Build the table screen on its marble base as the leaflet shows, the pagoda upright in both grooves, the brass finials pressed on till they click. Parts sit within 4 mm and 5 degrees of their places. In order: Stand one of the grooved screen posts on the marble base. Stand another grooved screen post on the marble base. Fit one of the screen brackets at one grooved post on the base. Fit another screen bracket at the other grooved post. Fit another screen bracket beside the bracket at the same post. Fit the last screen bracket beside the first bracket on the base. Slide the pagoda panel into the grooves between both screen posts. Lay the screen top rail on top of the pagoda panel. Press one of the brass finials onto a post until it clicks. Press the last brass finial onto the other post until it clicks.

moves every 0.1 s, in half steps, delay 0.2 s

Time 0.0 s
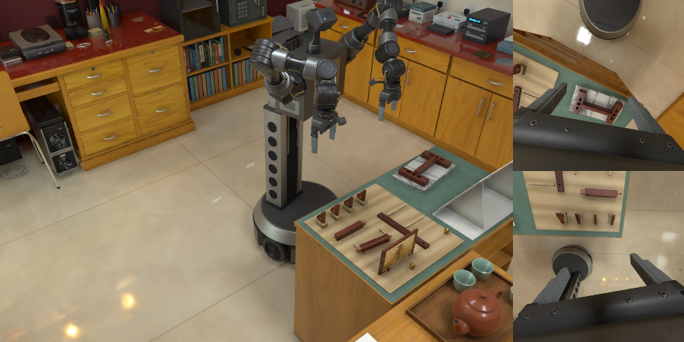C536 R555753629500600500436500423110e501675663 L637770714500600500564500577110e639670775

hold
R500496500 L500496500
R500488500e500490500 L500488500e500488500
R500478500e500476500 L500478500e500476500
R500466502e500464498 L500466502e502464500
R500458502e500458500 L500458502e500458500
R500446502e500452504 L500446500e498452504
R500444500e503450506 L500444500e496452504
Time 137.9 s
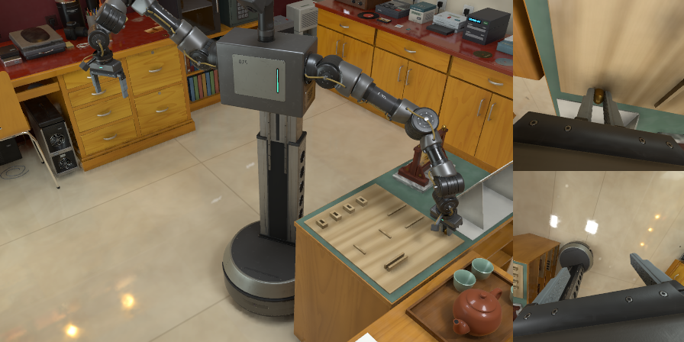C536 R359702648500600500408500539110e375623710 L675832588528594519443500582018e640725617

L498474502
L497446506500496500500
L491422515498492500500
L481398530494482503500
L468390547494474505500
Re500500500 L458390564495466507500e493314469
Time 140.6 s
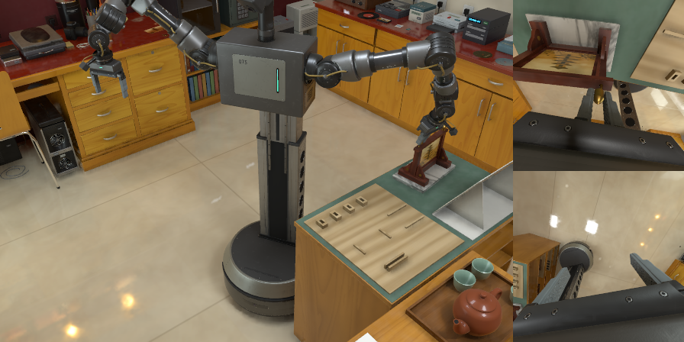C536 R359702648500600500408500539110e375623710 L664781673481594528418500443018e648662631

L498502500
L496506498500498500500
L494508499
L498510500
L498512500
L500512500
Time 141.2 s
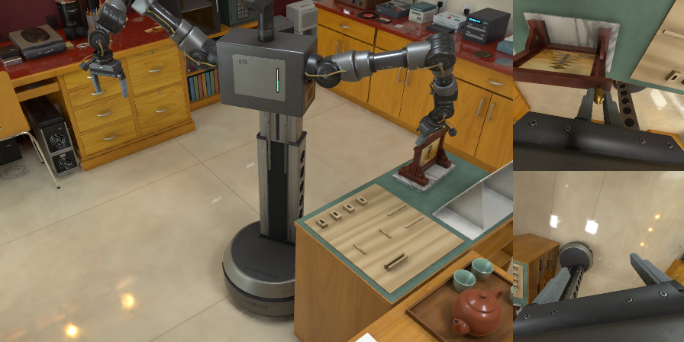C536 R359702648500600500408500539110e375623710 L664783673480594528418500443018e649664631

L500512498
L500516498498500500500
L498520498
L500526498
L500528496
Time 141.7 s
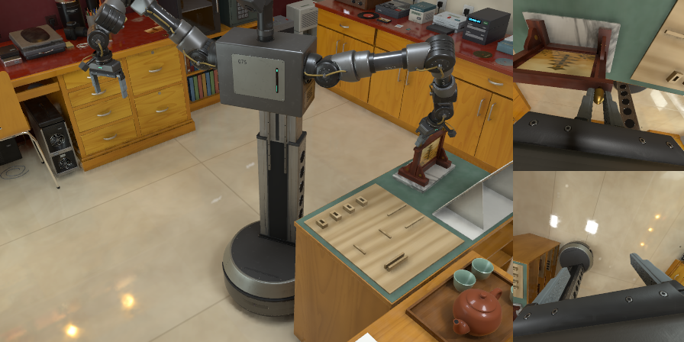C536 R358702648500600500408500539110e374623710 L663784674481594528418500443018e649665630

L504518498
L500522498
L502500500500500500500
L502500498
hold
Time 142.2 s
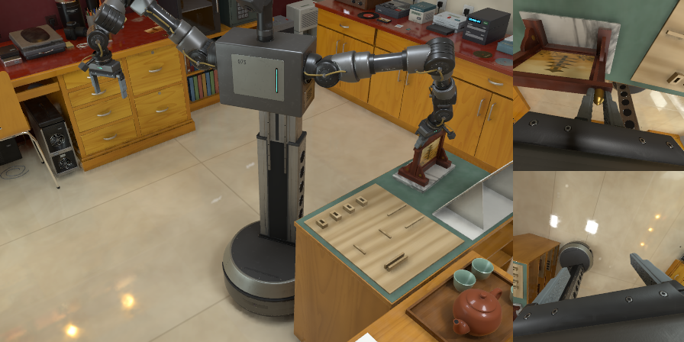C536 R358702648500600500408500539110e374623710 L663786673480594528418500442018e650667630

hold
hold
hold
hold
L502504498498500500516
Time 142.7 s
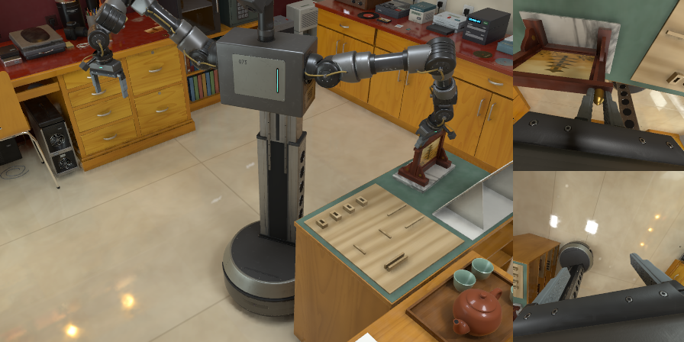C536 R359702648500600500408500539110e375623710 L663786673480594529418500442018e649667630

hold
L500502498
hold
hold
hold
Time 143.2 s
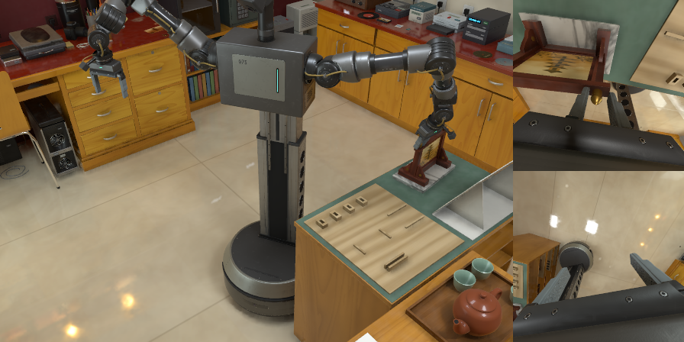C536 R359702648500600500408500539110e375623710 L663786673480594528418500442034e649667630

L500500502500498500500
L500498502502492498500
L500496500505478493500
L500494500509458487500
L500492500512438481500
L500494502516422476500
L500496500518414474500
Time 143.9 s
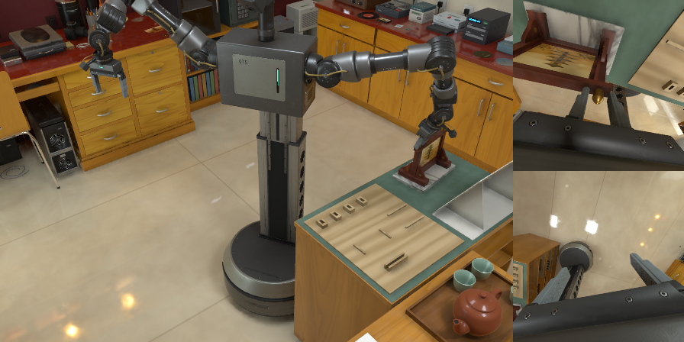C536 R359702648500600500408500539110e375623710 L663785673480594528432507427034e649665632

L500498500520412474500
L500496500520412474500
L500496500518414474500
L500498500518418476500
L500500500516426478500
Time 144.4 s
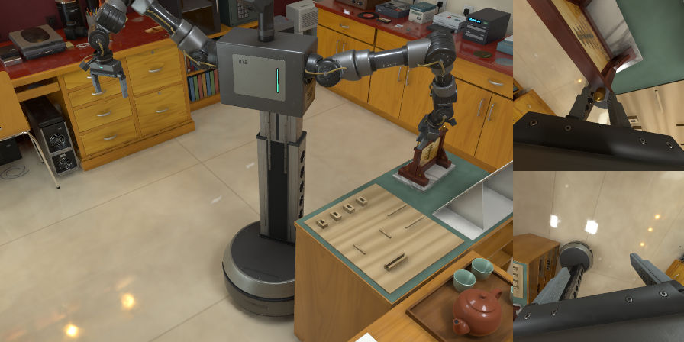C536 R359702648500600500408500539110e375623710 L663784673480594528504529404034e650662636

L500502500512444483500
L500504500507466489500
L500504500504484496466
hold
hold
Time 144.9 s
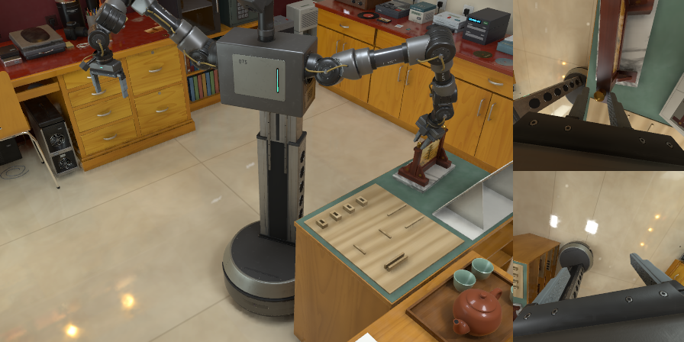C536 R359702648500600500408500539110e375623710 L663785673480594528553534422034e650661639

hold
hold
hold
hold
hold
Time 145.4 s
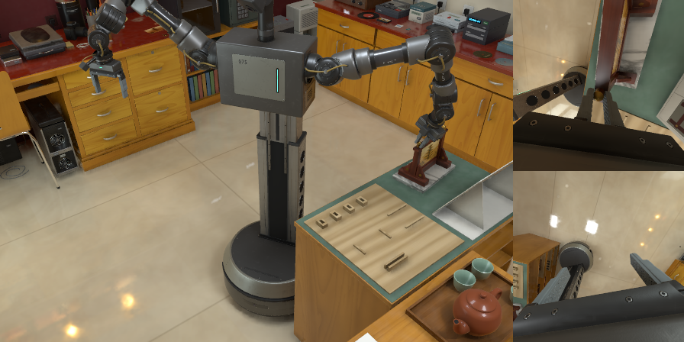C536 R359702648500600500408500539110e375623710 L663784673480594528554534423018e650661639

hold
L500506500
L500510500
L498514500
L498518500
L500524500
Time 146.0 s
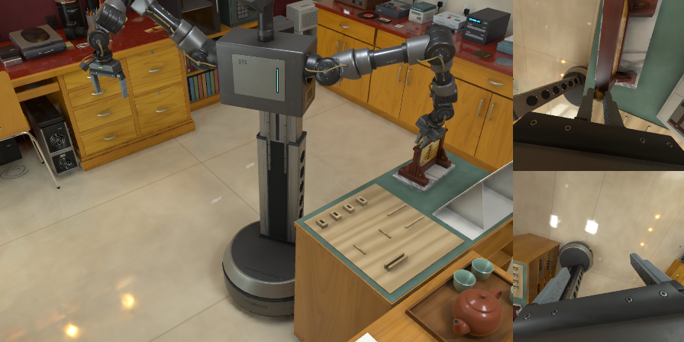C536 R359702648500600500408500539110e374623710 L663784673480594528554534423018e650661639

L500528498
L500532498
L500534498
L504502500
L500500502
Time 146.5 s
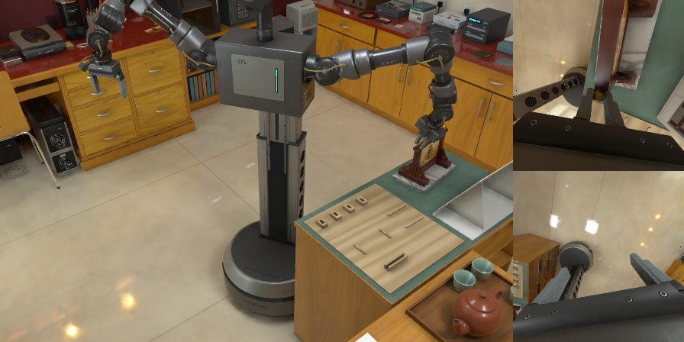C536 R358702648500600500408500539110e374623710 L664786673481594528555534423019e651663639

L500500504
hold
hold
hold
L498500500500500502515
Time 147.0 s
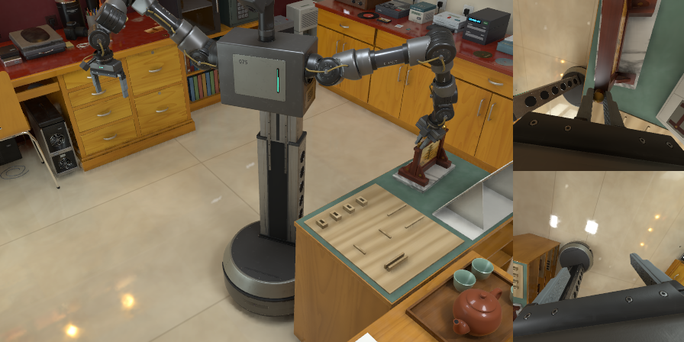C536 R359702648500600500408500539110e375623710 L664786673481594527554533423019e650662639

hold
hold
hold
L498502500
hold
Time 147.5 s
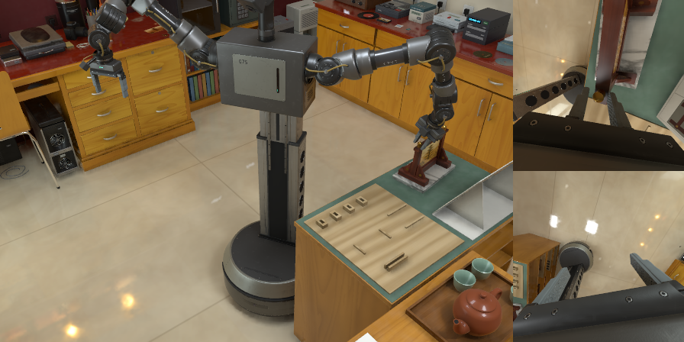C536 R359702648500600500408500539110e375623710 L663785673480594527554534423034e650662639

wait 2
L500500500
L500498500502494496500
L500496500501484492500
L500496500501464486500
L500496500498444478500
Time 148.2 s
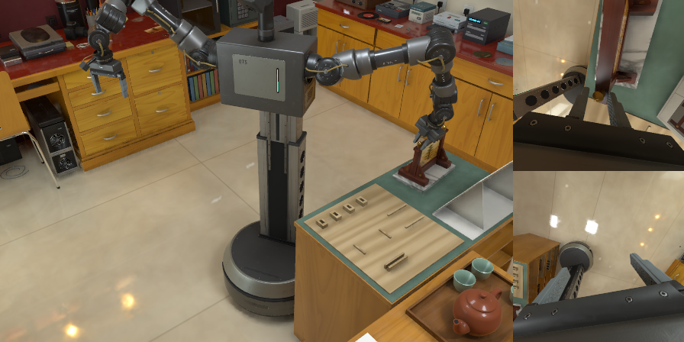C536 R359702648500600500408500539110e375623710 L663785673481594527557533425034e650661640

L500496500498426474500
L500498500497416472500
L500500500495410472500
L500500500494408474500
L500500500492410479500
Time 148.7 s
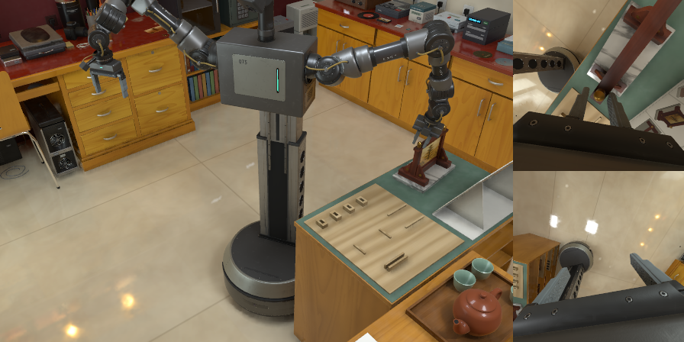C536 R359702648500600500408500539110e375623710 L663785673488598517594517469034e650656652

L500500500490412481500
L500500500489418485500
L500502500489432489500
L500504500493454493500
L500504498496474496466
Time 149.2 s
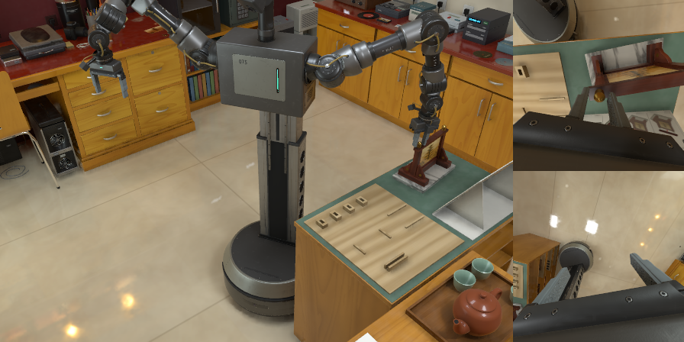C536 R359702648500600500408500539110e375623710 L663785673497600503590501543034e649654668

hold
L500502500500498500500
L500500500
L500500500500500500500
hold
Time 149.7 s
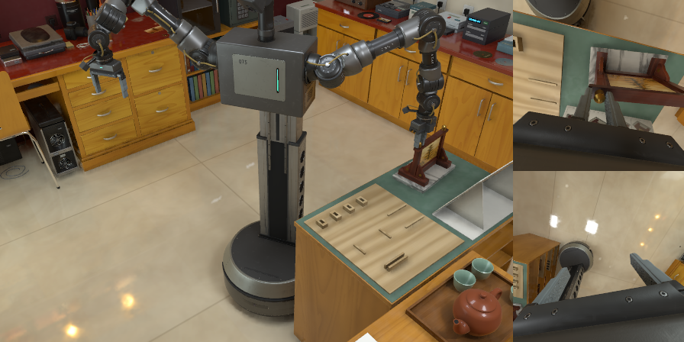C536 R359702648500600500408500539110e375623710 L663785673500600500582500557018e649654671

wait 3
L500502500
L500504500
L500508500
L500514500
R502500500 L500518498
L500522498
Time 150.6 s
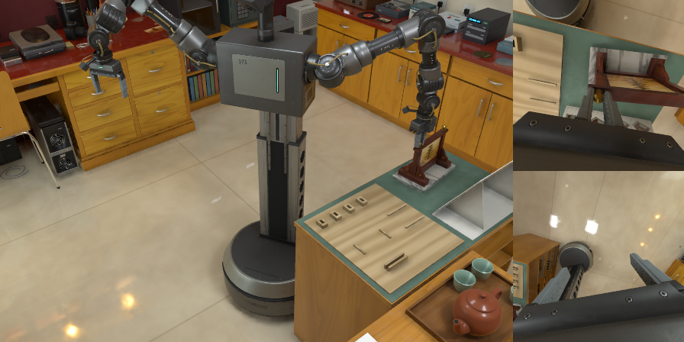C536 R359702648500600500408500539110e374623710 L663786673500600500582500557018e649654671

L500526498
L500528498
L500530498
L502502498
hold
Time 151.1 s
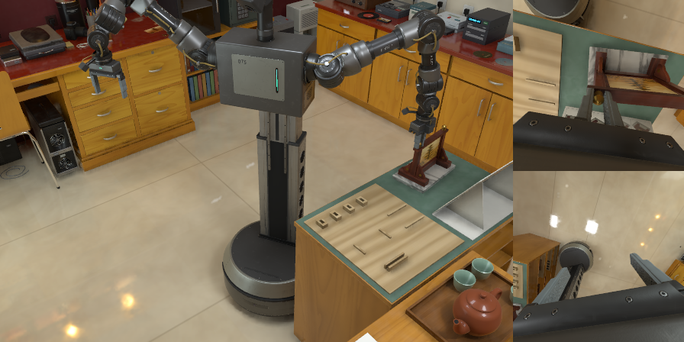C536 R358702648500600500408500539110e374623710 L664787673501600500582500557018e649656671

hold
L500504500500500500500
hold
hold
hold
